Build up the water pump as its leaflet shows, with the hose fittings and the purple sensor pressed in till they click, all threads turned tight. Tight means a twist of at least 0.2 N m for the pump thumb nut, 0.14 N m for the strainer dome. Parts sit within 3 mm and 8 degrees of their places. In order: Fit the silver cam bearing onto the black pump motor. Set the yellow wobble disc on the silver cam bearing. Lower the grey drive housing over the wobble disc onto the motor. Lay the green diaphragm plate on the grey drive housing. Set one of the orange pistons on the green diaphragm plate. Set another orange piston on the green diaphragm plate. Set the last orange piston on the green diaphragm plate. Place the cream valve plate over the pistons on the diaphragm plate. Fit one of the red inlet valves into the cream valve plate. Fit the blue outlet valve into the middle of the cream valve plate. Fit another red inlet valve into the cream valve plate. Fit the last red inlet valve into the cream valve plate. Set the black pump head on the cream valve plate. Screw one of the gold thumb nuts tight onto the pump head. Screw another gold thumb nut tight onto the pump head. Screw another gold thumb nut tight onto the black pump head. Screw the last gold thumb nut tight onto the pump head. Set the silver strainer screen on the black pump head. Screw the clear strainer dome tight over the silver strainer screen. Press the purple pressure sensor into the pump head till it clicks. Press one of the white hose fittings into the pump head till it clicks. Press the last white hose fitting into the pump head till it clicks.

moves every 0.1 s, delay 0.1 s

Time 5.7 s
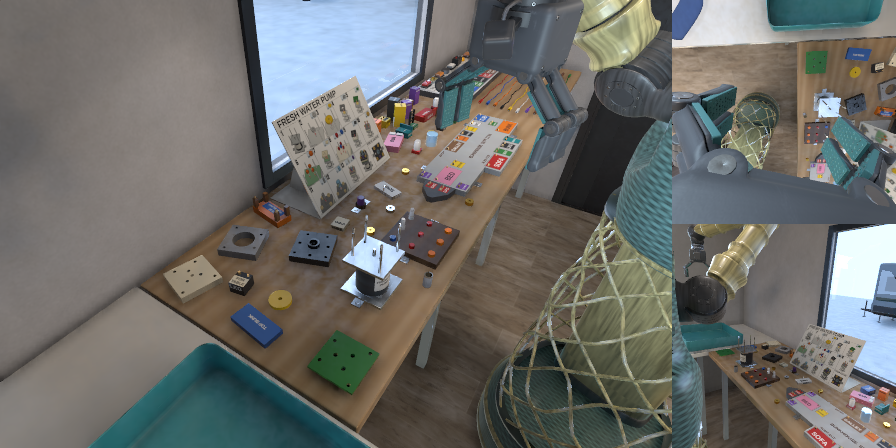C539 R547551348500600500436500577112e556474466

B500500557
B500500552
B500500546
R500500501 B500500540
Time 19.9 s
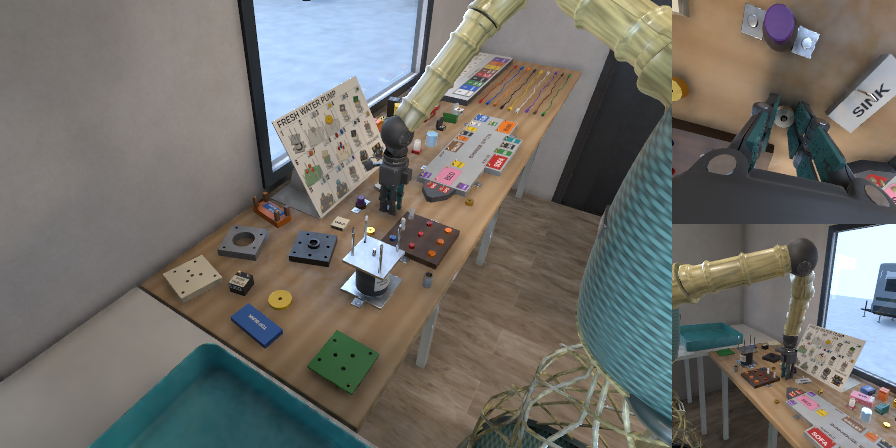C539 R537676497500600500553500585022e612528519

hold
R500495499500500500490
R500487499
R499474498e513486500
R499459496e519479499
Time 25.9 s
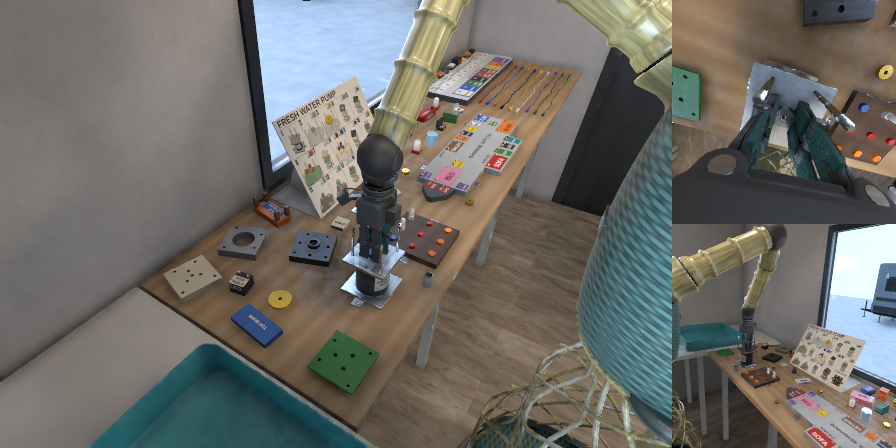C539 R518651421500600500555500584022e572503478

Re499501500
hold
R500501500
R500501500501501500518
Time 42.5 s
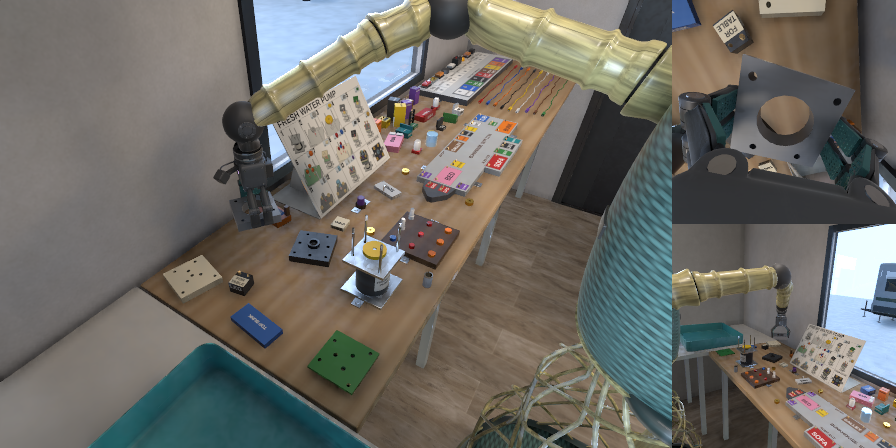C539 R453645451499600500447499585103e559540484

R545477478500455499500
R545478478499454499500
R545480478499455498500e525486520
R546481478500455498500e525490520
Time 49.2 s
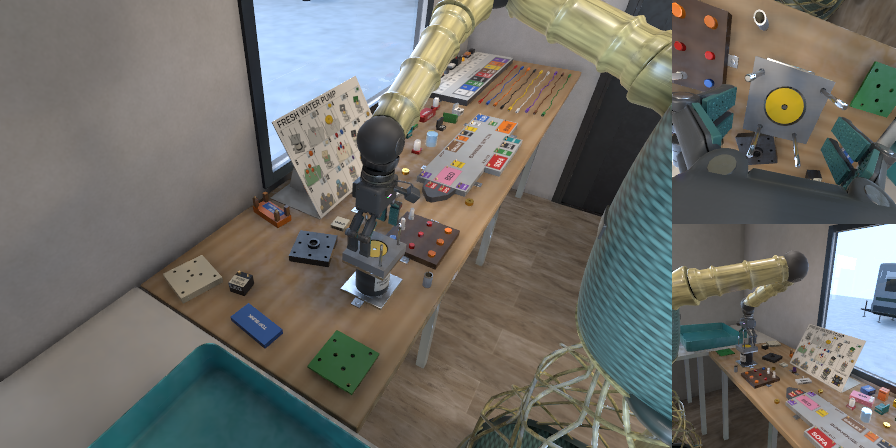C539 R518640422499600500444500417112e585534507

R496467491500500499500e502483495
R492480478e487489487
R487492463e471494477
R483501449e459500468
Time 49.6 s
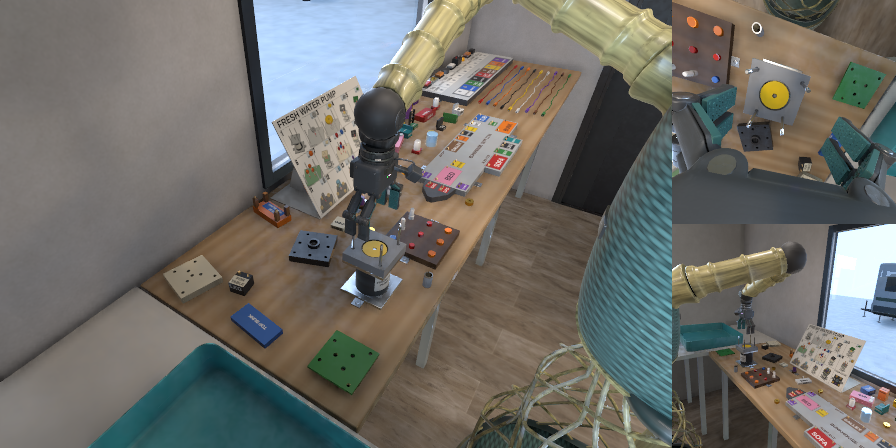C539 R515627413500600500444500417112e582525501

R482509443e454504461
R482516443e454508459
R483523446500499501500e456514459
R484531450e459520460
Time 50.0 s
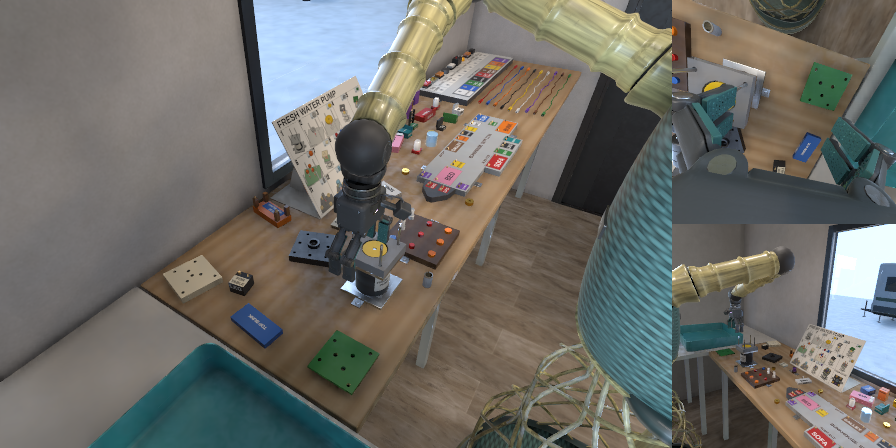C539 R507634388500600501444501417112e562529483

R486538456e464525464
R488544462e468529467
R491544471499499501500e475529473
R494540480e482526480
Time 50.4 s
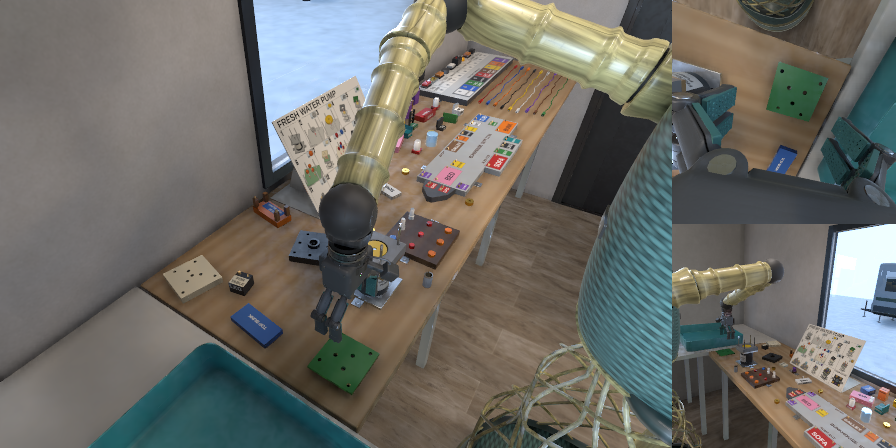C539 R502652371501600501445501417112e547541467

R497533489e488521486
R498524496e494515494
R499515499
R500508500
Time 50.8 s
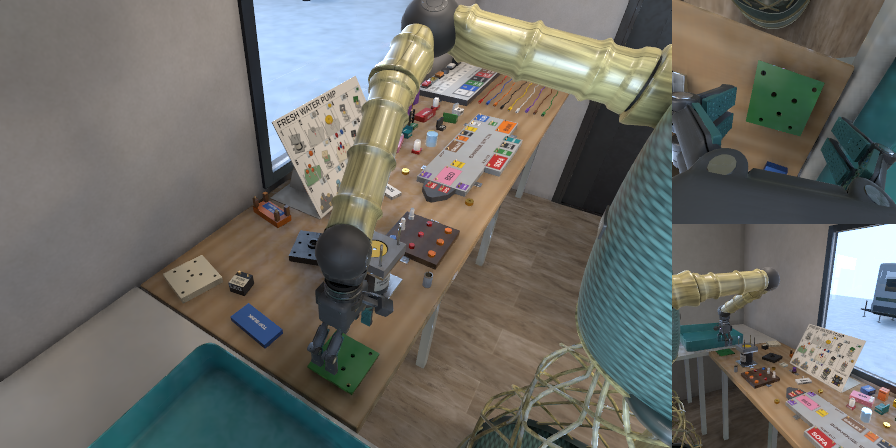C539 R500663368500600500445500416112e544547463

R501503500
hold
R500500501
hold
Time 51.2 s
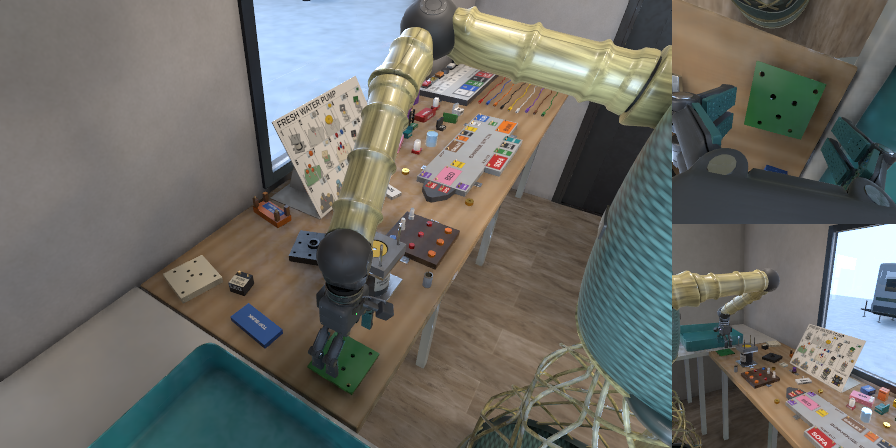C539 R501664368500600500445500416112e543548463

hold
hold
R498507501
R497514503500501500500
R497521504e498517501
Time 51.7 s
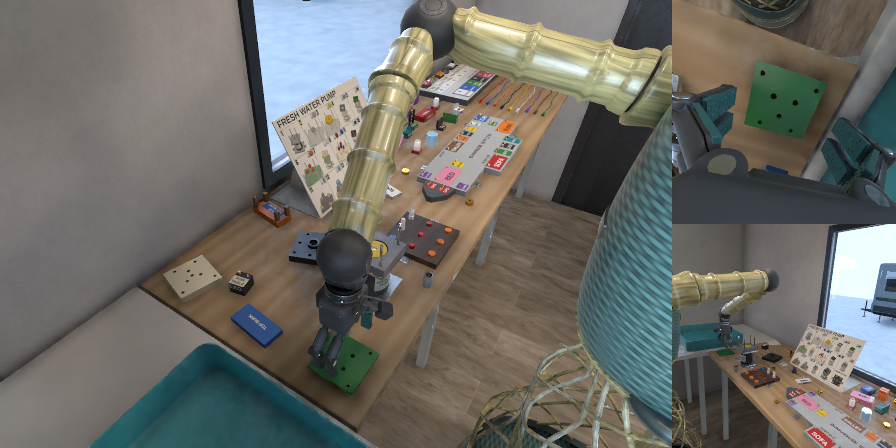C539 R500667368500600500445500417112e543550463

R497524504500501500500
R499521503
R499514501500501500500
R501508499
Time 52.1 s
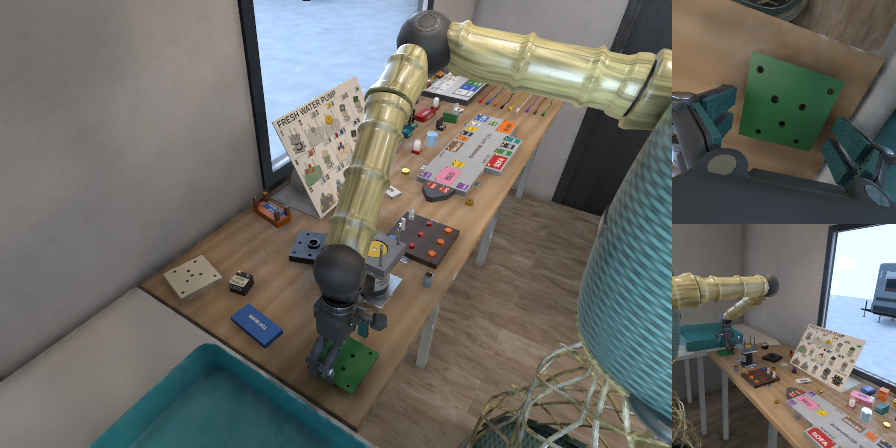C539 R499676370500600500444500417112e542556462

R501505499
hold
hold
hold
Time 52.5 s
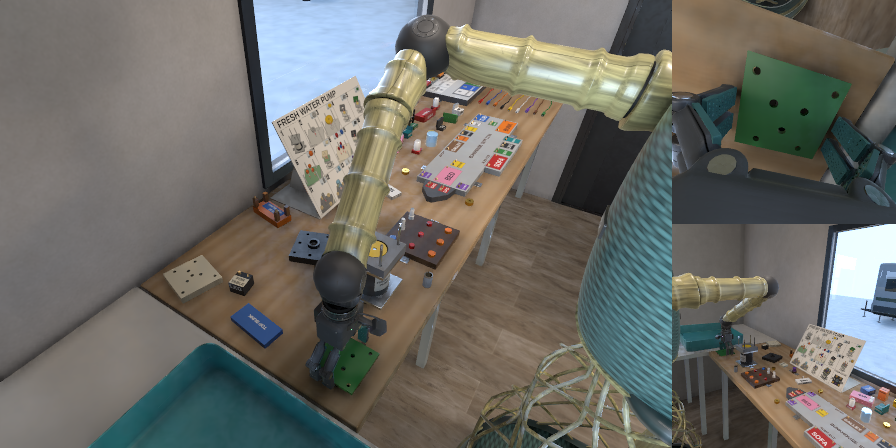C539 R499678370500600500443500418112e542557462

hold
hold
R500500500500500500481
hold
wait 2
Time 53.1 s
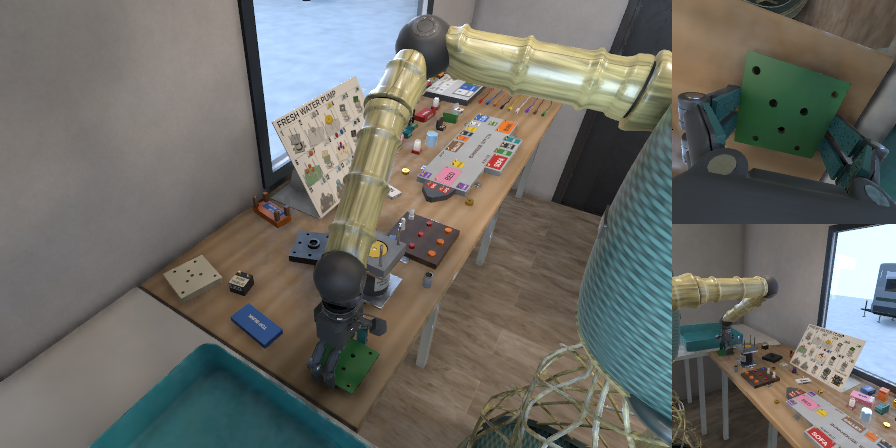C539 R499678370500600500443500418104e542557462

R500496500
R500489500
R500476500e505486507
R501461502e508479510
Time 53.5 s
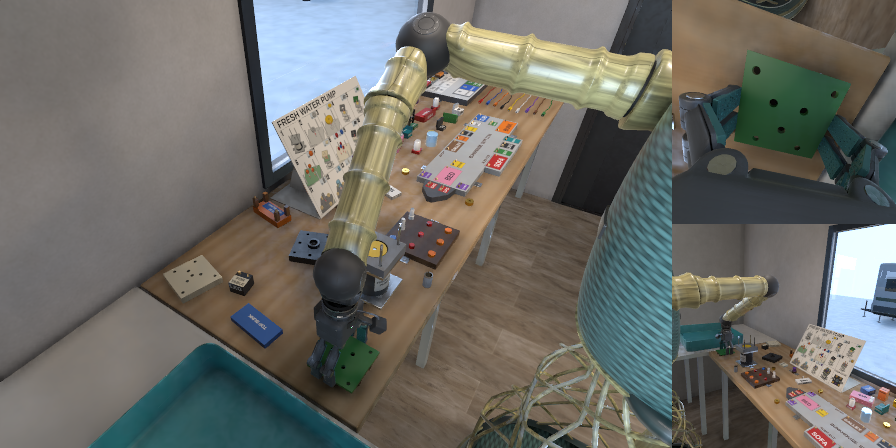C539 R499674370500600500443500418103e543553463

R502450506e512469513
R504445510e515464514
R507445516e520465520
R509448523e525468526
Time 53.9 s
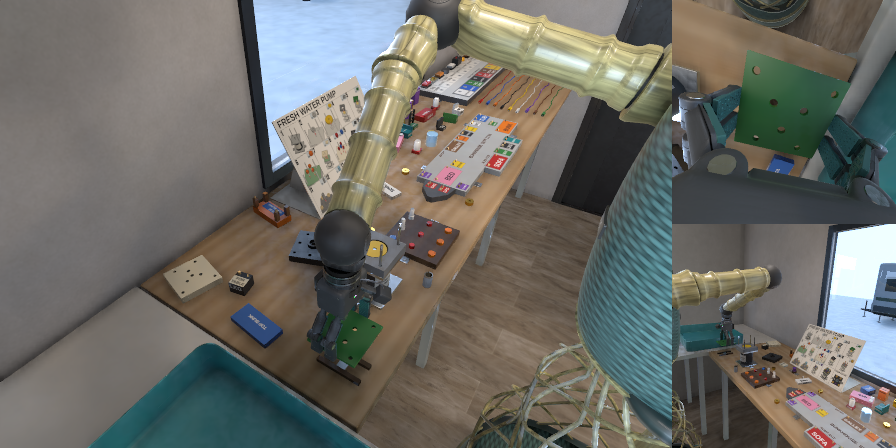C539 R500655372500600500443500418103e547542467

R513454531e529471529
R516461538e534475534
R519470545e538481538
R521480550e541488540
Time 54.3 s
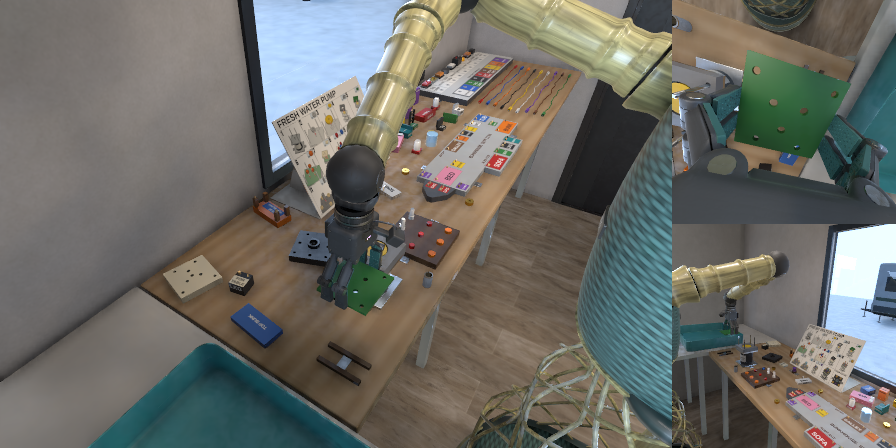C539 R507633387499600500443499418103e564527485

R522488551e542493539
R522494550e542497536
R519499545e537499530
R516503537e530501523
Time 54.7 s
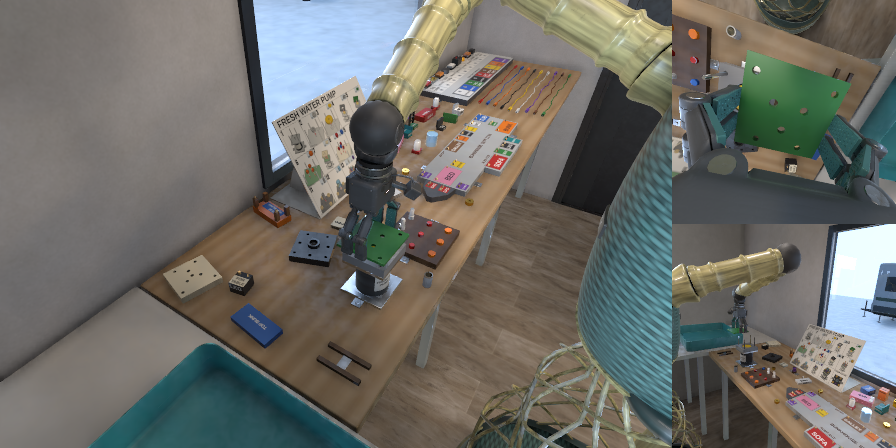C539 R515628407499600500443499418103e579525498

R511507526e520504516
R507510516e511506510
R503509508e504505505
R501505502
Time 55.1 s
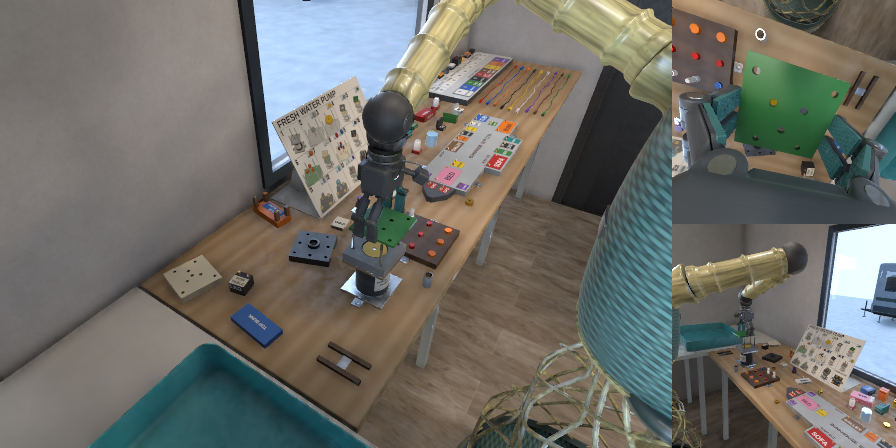C539 R520631420500600500443500418103e589527507

R500502500
hold
R500500500
hold
hold
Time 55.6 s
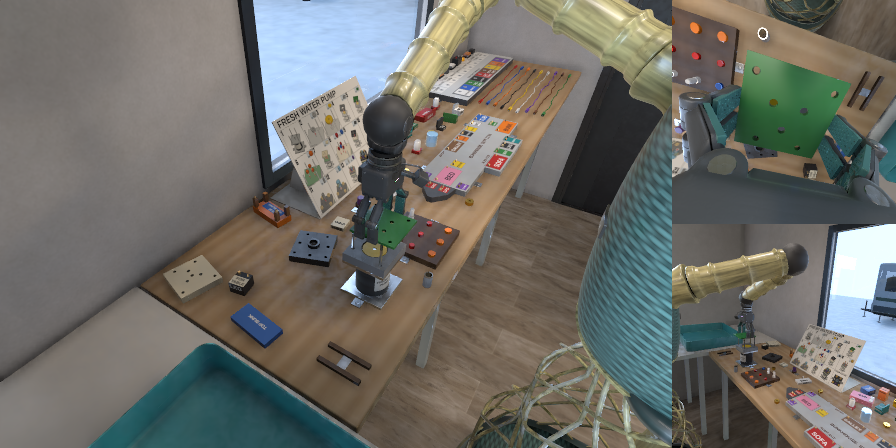C539 R521632420500600500443500418103e588528507

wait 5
R495500502
R490501505
R491503505500499500500
R494504504
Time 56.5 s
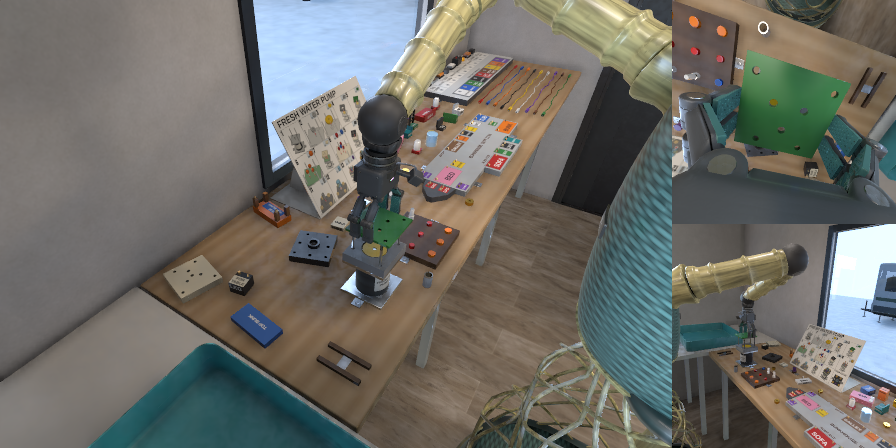C539 R518633422500600500444500417103e588528506

R498505502
R500506500
R500505499
R500503499
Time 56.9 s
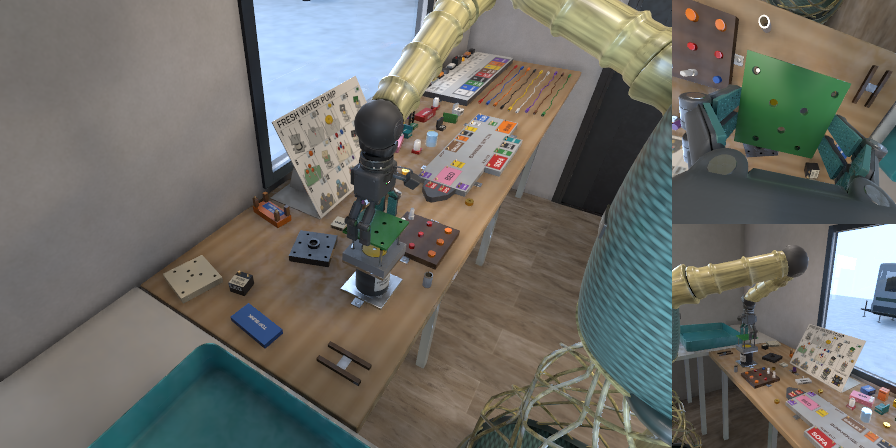C539 R517636422500600500444500417103e587529506

R500501500
Re501504502
hold
hold
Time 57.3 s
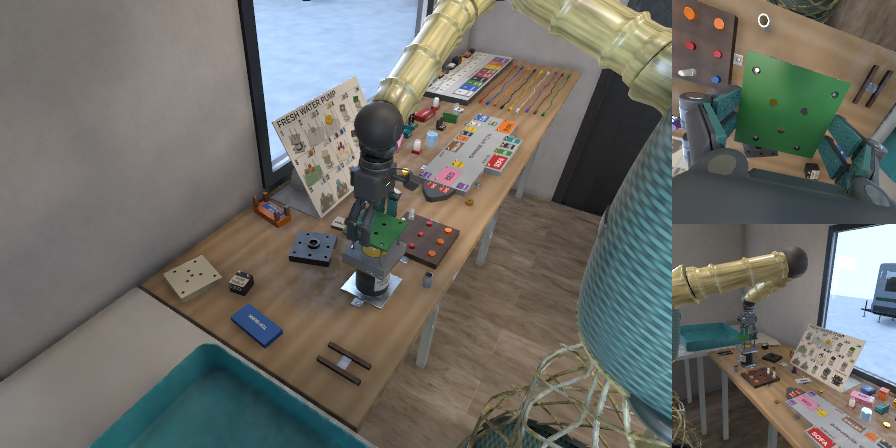C539 R517636422500600500444500417103e587530507

hold
R500507499
R500516499
R500523499
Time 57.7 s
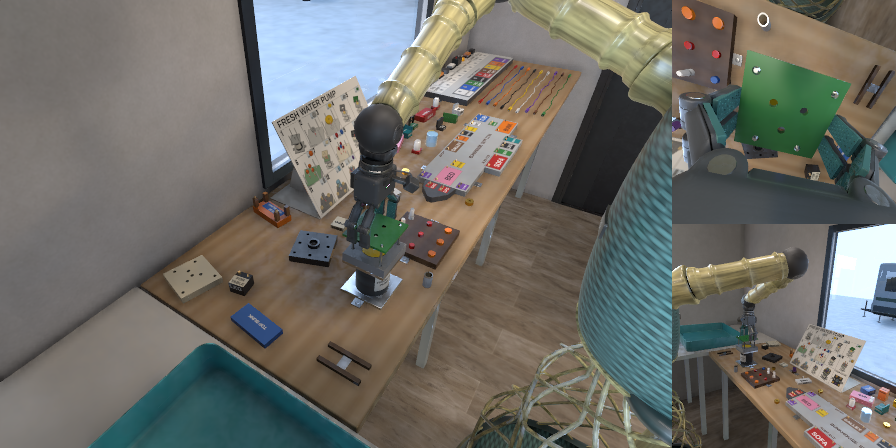C539 R517638422500600500444500417103e587531507

R500524500e493516500
R501520500
R501514499
R500508499
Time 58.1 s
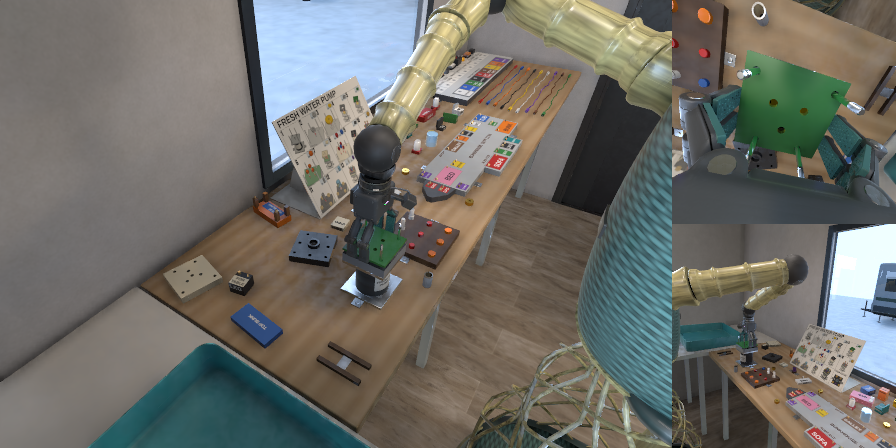C539 R517648422500600500444500417103e584537506

R500504499
hold
R500501500
hold
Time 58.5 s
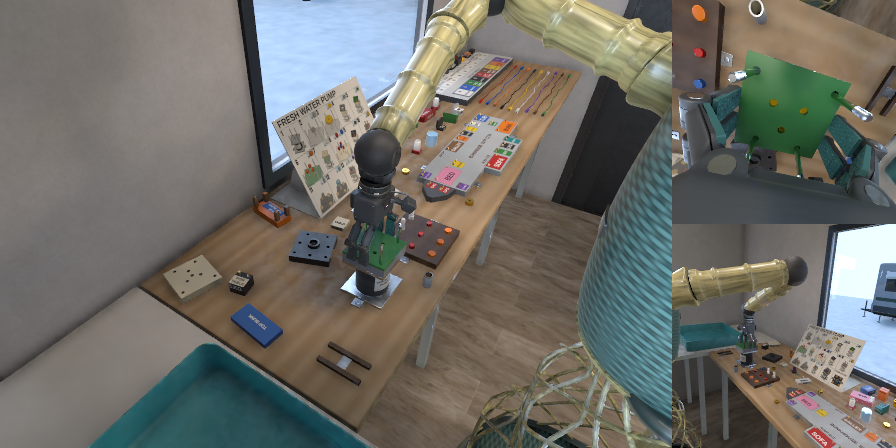C539 R517650422500600500444500417103e583538506

hold
hold
R500501500500500500510
hold
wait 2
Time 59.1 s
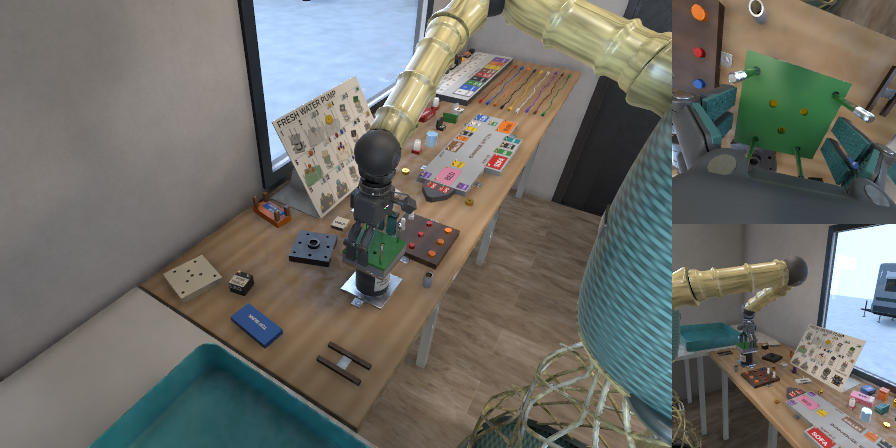C539 R517650422500600500444499417112e583538506

hold
hold
R500495500
R500487500
R500474499e507486500
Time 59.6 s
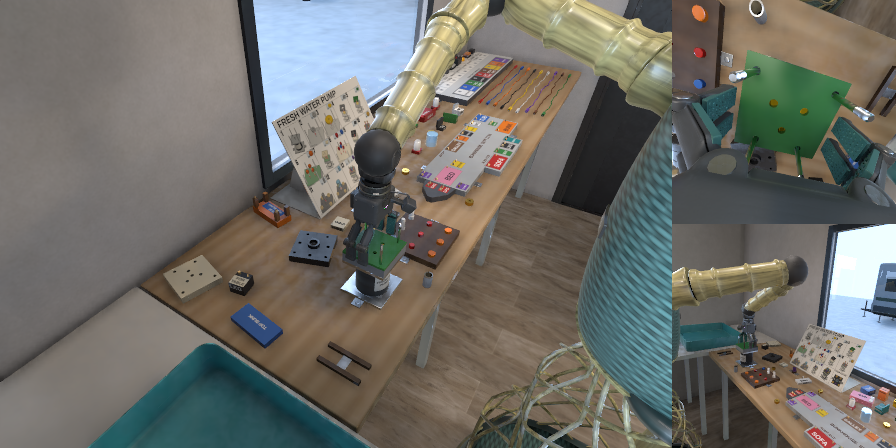C539 R517648422500600500444500417112e584536506

R500462499e511481501
R502459501e514479502
R508466503e516482504
R520478508e523488510
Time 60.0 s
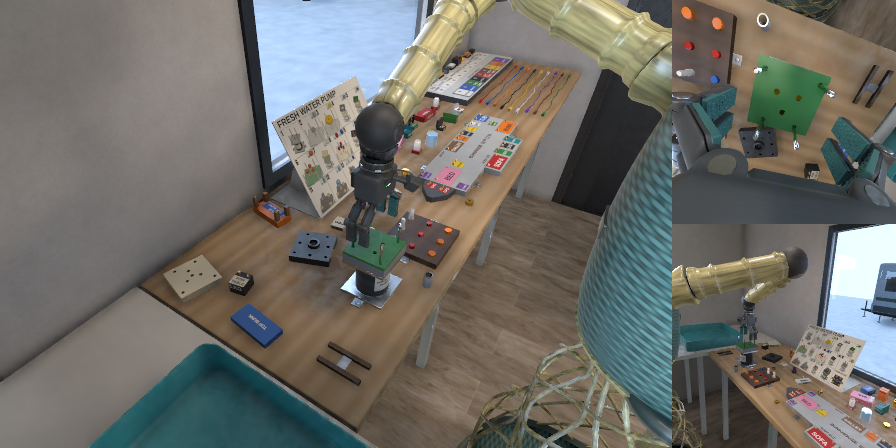C539 R518633423499600500444499417112e590528508

R537489516e536492518
R551498521e545497522
R557504523e551503525
R556511523e551509524
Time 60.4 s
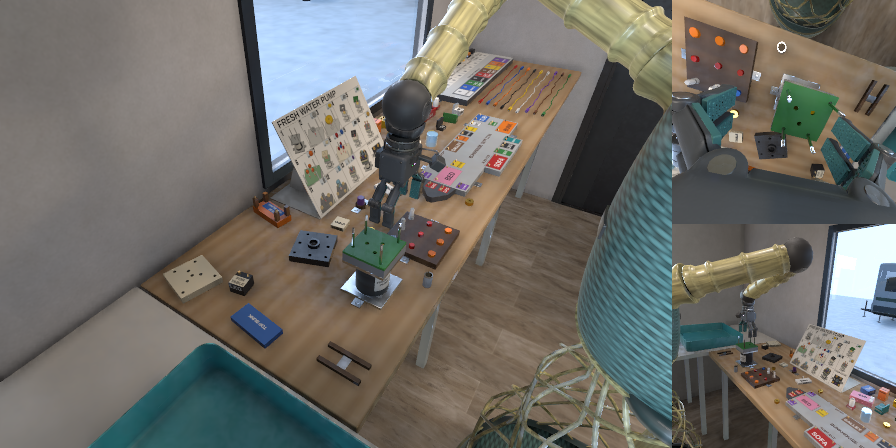C539 R532629429499600500444499417112e603525514

R553519522e549512522
R545529518e537518517
R532540513e518525512
R519545507e503527508
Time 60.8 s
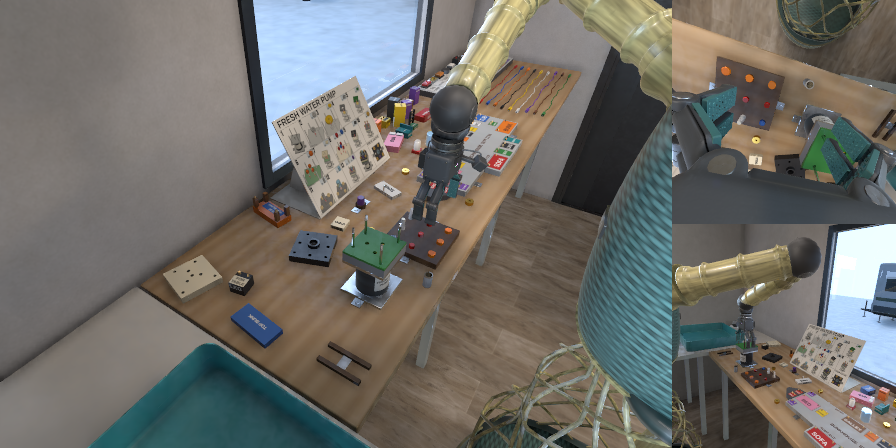C539 R555637438499600499444499417112e624531524

R509543503e493526504
R505535502e491520502
R503524501e492513500
R501515500e495510500
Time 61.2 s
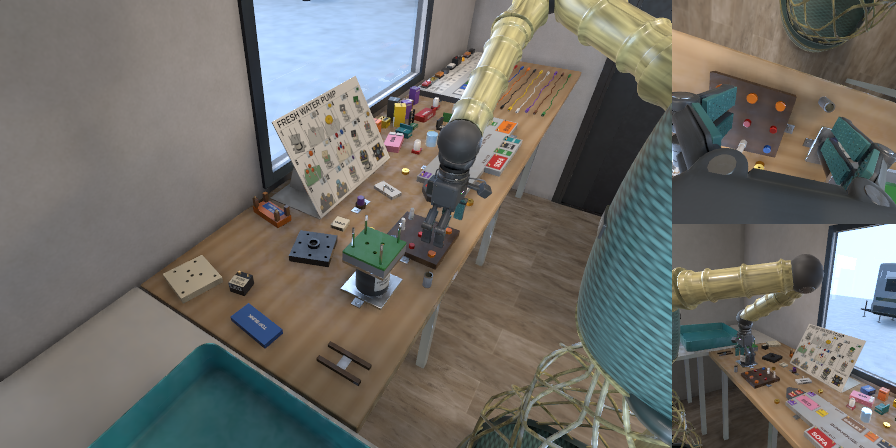C539 R561657441500600500444500417112e623543527

R500508499e497507500
R500503499
hold
R500500499
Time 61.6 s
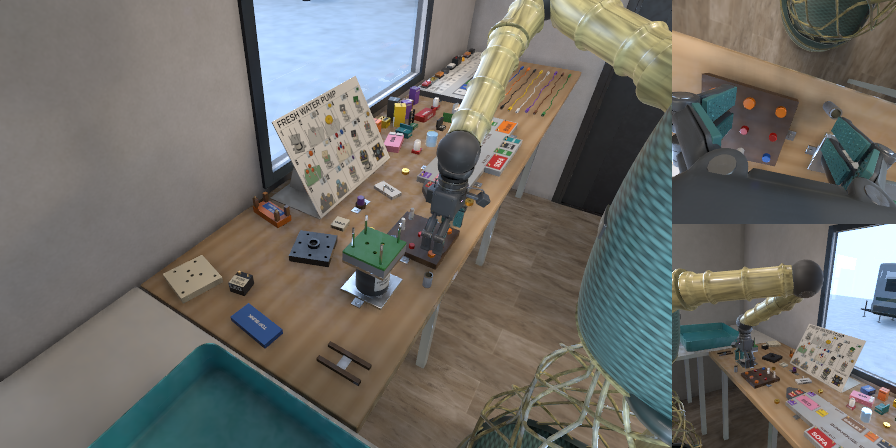C539 R561660441500600500444500417112e622545527

hold
R500500500
hold
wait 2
R500506500500500500460
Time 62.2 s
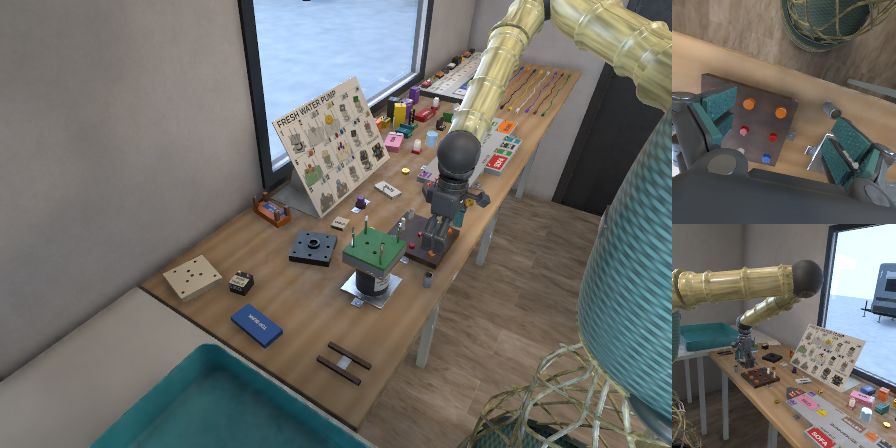C539 R561660441500600500444500417112e622545527

R500513500500500500460
R499517500500500500460
R499518500500500500460e494514500
R500517500500500500462
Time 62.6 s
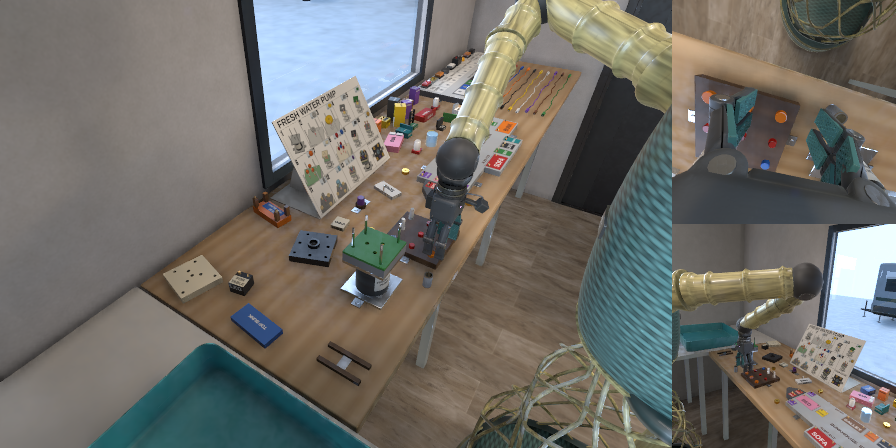C539 R561666441500600500444500417068e619549527

R500515500
R500510500
R500506499
hold
